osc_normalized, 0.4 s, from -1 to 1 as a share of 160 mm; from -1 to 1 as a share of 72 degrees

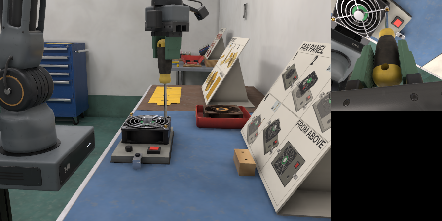R 443 -47 239, -1 0 -100, 73 -68 0, 31. Base. Camera 503 -768 288, -8 97 -25, 100 9 1

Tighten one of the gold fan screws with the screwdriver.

[-0.001, -0.002, -0.001, 0.000, 0.000, 0.041, 0.54, 0.000, 0.000, 0.000]
